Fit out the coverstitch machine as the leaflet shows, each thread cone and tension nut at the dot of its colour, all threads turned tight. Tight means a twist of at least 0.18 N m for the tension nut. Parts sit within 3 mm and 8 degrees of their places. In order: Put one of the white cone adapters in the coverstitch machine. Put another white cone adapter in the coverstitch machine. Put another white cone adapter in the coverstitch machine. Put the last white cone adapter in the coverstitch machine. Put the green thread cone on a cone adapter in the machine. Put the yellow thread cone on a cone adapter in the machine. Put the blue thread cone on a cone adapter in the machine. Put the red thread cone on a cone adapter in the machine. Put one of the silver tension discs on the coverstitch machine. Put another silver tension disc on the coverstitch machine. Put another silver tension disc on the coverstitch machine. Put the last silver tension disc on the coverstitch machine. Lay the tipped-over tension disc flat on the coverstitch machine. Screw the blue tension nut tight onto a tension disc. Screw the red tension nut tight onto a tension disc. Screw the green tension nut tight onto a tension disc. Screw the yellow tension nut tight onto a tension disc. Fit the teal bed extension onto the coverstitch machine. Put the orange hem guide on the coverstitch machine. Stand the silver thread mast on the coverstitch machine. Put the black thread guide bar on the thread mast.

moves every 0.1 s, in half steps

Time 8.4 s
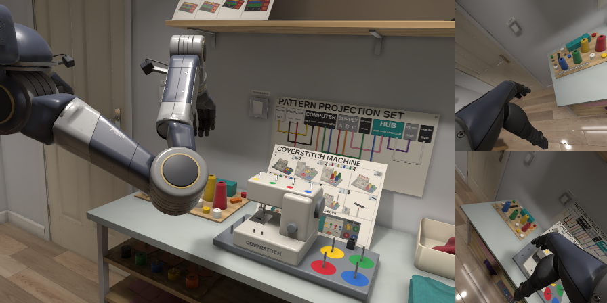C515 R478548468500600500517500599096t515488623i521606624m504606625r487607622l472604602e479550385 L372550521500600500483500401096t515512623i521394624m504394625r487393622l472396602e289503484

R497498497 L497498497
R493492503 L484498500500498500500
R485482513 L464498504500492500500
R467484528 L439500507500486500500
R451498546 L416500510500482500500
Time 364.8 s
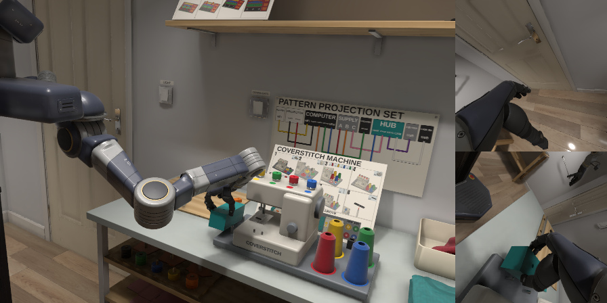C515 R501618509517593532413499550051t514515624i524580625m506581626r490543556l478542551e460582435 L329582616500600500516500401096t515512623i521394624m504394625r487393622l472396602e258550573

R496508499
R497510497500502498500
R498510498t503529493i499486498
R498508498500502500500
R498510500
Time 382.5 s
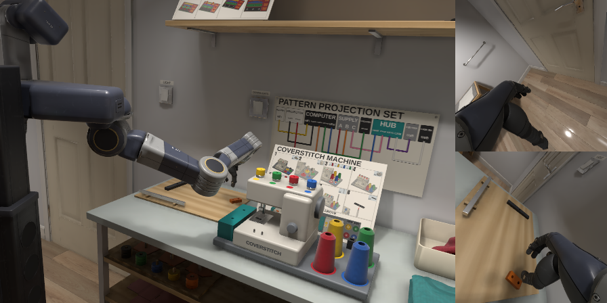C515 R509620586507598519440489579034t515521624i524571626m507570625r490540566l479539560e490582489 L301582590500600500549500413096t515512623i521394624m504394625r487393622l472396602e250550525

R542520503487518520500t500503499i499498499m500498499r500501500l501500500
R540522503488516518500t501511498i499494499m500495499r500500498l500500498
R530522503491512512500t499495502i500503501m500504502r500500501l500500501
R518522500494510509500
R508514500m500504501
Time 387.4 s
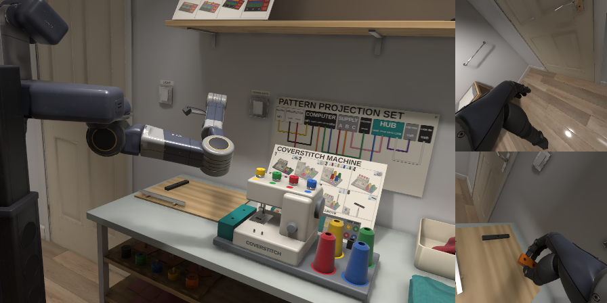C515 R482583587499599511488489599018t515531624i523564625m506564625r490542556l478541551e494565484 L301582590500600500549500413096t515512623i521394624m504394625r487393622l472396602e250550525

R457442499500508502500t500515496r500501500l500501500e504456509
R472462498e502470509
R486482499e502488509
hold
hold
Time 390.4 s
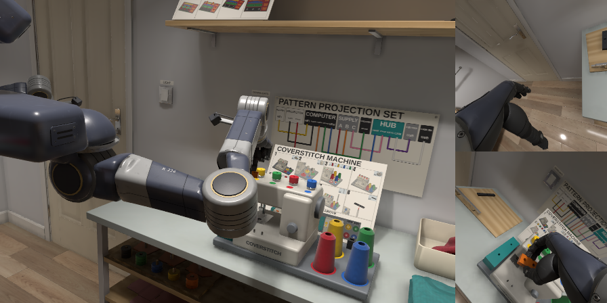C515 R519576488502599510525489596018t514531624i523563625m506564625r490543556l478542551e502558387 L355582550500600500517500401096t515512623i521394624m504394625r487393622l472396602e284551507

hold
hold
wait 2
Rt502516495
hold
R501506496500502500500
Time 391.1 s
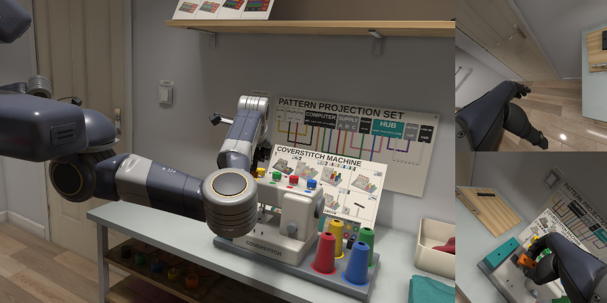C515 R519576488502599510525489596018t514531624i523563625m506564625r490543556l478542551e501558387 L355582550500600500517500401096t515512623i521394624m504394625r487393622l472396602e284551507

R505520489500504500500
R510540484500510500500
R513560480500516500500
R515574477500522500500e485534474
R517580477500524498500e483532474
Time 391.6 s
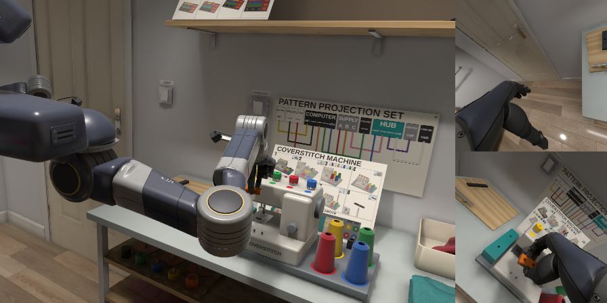C515 R523589484503599510536490593018t514531624i523563625m506564625r490543556l478542551e499565381 L355582550500600500517500401096t515512623i521394624m504394625r487393622l472396602e284551507

R518578482500524498500e485534482
R521574488500520500500e489538494
R518562494500514500500e492530498
R511546496500508500500
R503526497500504500500
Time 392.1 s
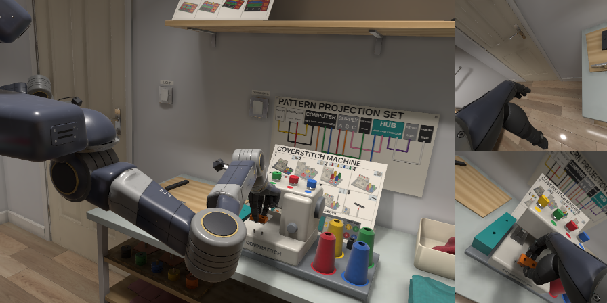C515 R528608482505599509551490585018t514531624i523563625m506564625r490543556l478542551e496574379 L355582550500600500517500401096t515512623i521394624m504394625r487393622l472396602e284550507

R498510498
hold
hold
hold
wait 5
R500502500
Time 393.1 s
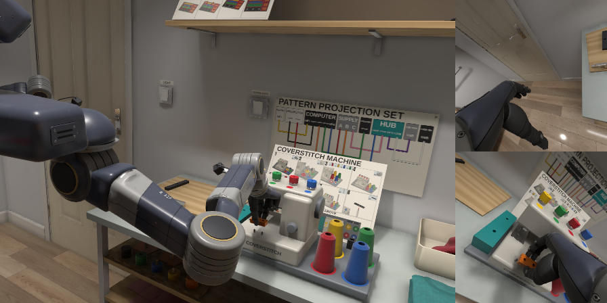C515 R528610481505599509551490585018t514531624i523563625m506564625r490543556l478542551e495575379 L355582550500600500517500401096t515512623i521394624m504394625r487393622l472396602e284550507

R500506502
R499508504
R499508506500500502500
R499508506
R501508504
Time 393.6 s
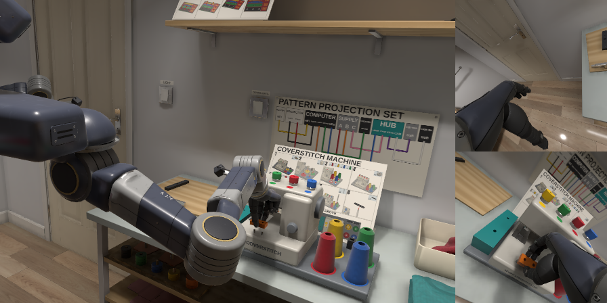C515 R528612483504600509551490585018t514531624i523563625m506564625r490543556l478542551e496576380 L355582550500600500517500401096t515512623i521394624m504394625r487393622l472396602e284550507

R501508504
R499508504500502502500
R500508502
R500508502
R499508504
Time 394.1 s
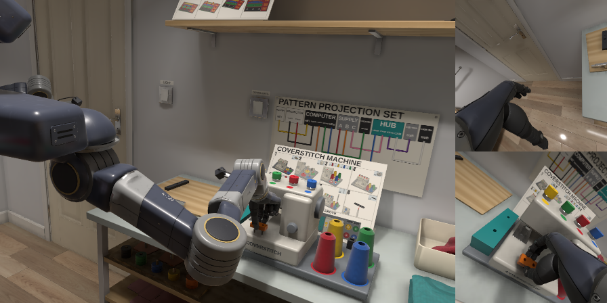C515 R528615484503600509552491585018t514531624i523563625m506564625r490543556l478542551e496577382 L355582550500600500517500401096t515512623i521394624m504394625r487393622l472396602e284550507

R499508504
R500508502500500502500
R498510500
R498510500
R498508500t502515495m500494498
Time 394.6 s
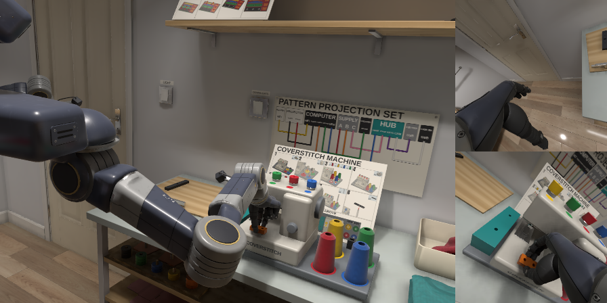C515 R529618485502600508552492585018t514531624i523563625m506564625r490543556l478542551e496579383 L355582550500600500517500401096t515512623i521394624m504394625r487393622l472396602e284550507

R498506498t501507498i500497499m500497499
R498504498t500499500i500501500m499500500
R498502498t500498500i500502500m500502500
Rt500497500i500503500m500503500
Rt500497500i500504500m500504500
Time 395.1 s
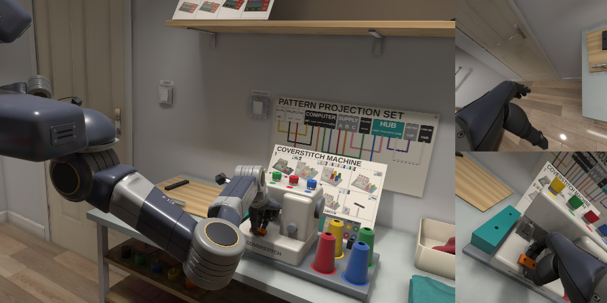C515 R529619485502600508552492585022t514529624i523565625m506566625r490543556l478542551e496580382 L355582550500600500517500401096t515512623i521394624m504394625r487393622l472396602e284550507

R498498500i500503500
Rt500497500i500501500r500500503l501498502
Rr500499504l500499503
Rt501498500i500500501r500498507l500499504
R498490500i500501500r500499504l500499503
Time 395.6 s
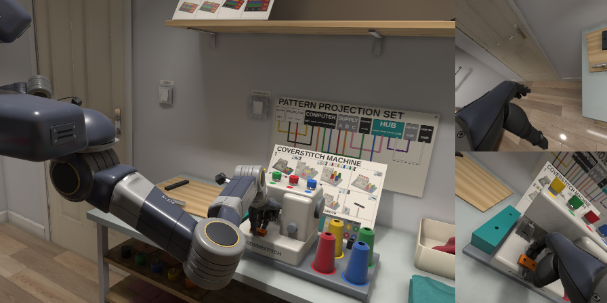C515 R529619485502600508552492585028t514525624i523568625m506569625r490541560l478541554e496580383 L355582550500600500517500401096t515512623i521394624m504394625r487393622l472396602e284550507

R496476499r500501504l501497504e508480502
R489470502r500500502l501498503
R483474504r500500502l501499503
R478482507
R471490510r500499501
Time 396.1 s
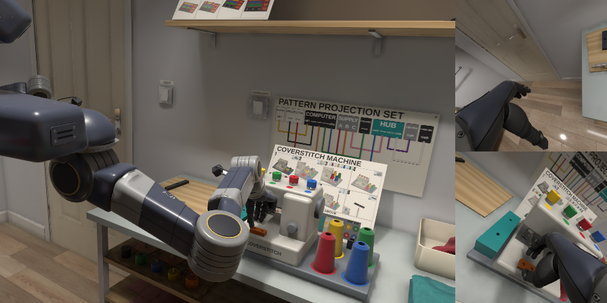C515 R526614486502600508552492585029t515525624i523569625m506569625r490541565l479538558e497576383 L354582550500600500517500401096t515512623i521394624m504394625r487393622l472396602e284551507

R455494517r500499501l500501501
R438492523
R424490528r500500501e512494527
R415488530e515492534
R413486530e515496542
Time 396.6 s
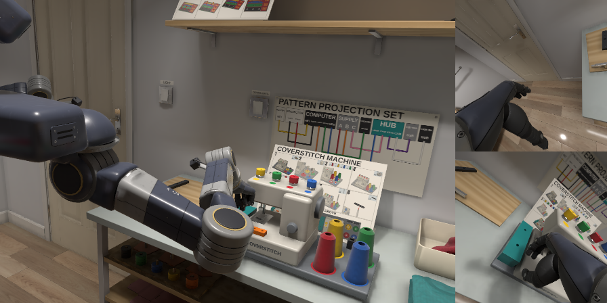C515 R508611493502600508552492585029t515525624i523569625m506569625r490540566l479539560e500576389 L354582550500600500517500401096t515512623i521394624m504394625r487393622l472396602e284550507

R416488528e515500544
R429492523e513498544
R449494517e510496537
R469496510
hold
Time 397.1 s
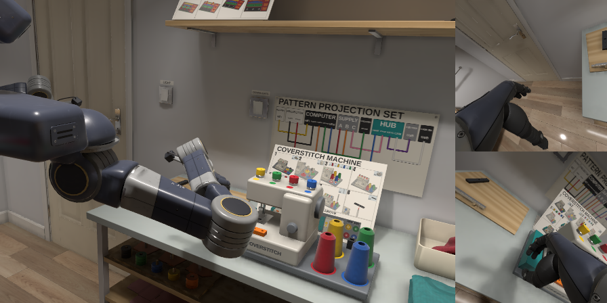C515 R491609499502600508552492585029t515525624i523569625m506569625r490540566l479539560e502575399 L354582550500600500517500401096t515512623i521394624m504394625r487393622l472396602e284551507

hold
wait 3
R500498498
hold
hold
hold
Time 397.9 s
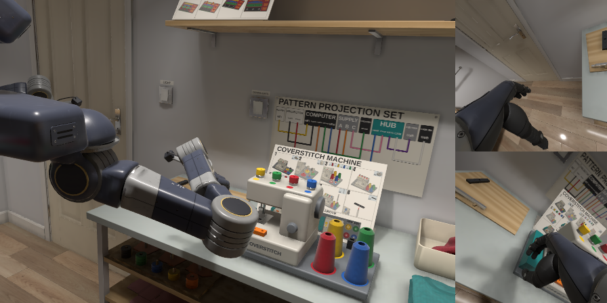C515 R491609499502600508552492585029t515525624i523569625m506569625r490540566l479539560e502575399 L354582550500600500517500401096t515512623i521394624m504394625r487393622l472396602e284551507

B504499504
B513496515
B525493530
B537490543
B546488552
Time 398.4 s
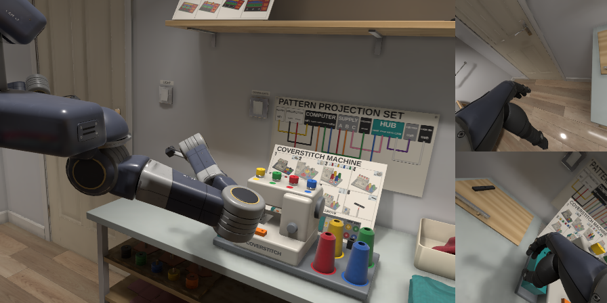C515 R489609516502600509545491589029t515525624i523569625m506569625r490540566l479539560e509575418 L349582556500600500525500403096t515512623i521394624m504394625r487393622l472396602e283551507

B550487557
B549488558
B546489554
B539490546
B529492535
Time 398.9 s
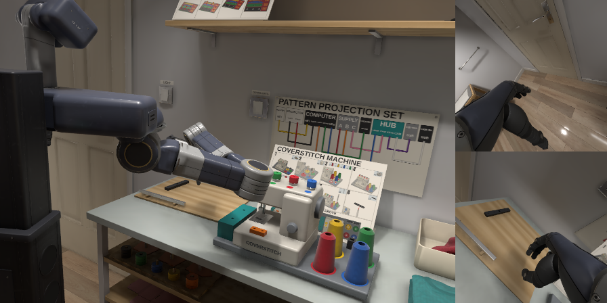C515 R479609562500600508525492596029t515525624i523569625m506569625r490540566l479539560e519575469 L334583571500600500544500410096t515512623i521394624m504394625r487393622l472396602e279551509

B517495521
B506499508
hold
hold
hold
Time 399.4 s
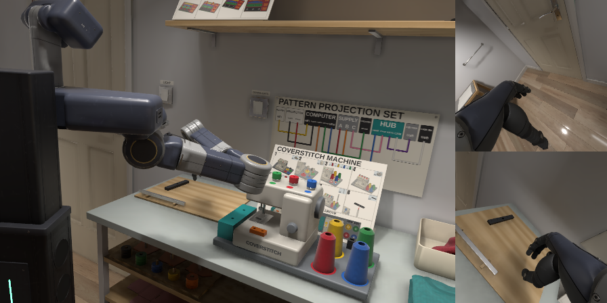C515 R476609569499600509522492597029t515525624i523569625m506569625r490540566l479539560e520575478 L330582572500600500548500412096t515512623i521394624m504394625r487393622l472396602e278550508

hold
hold
hold
hold
R499498496
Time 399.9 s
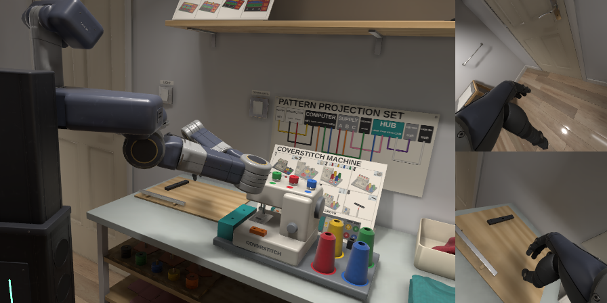C515 R476609569499600508522492597029t515525624i523569625m506569625r490540566l479539560e519575478 L330582573500600500548500412096t515512623i521394624m504394625r487393622l472396602e278551509

hold
hold
hold
hold
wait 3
Rt500495501i500506502m500495497
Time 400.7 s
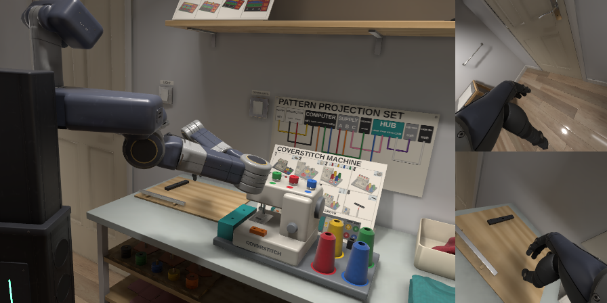C515 R476609569499600508522492597029t515525624i523569625m506569625r490540566l479539560e519575478 L330582573500600500548500412096t515512623i521394624m504394625r487393622l472396602e278551509

Rt499484502i497519503m499483485
Rt500472501i495529501m499475465
Rt500469498i495529497m500482461
Rt501478497i494518496m501493467
Rt500489497m501499483
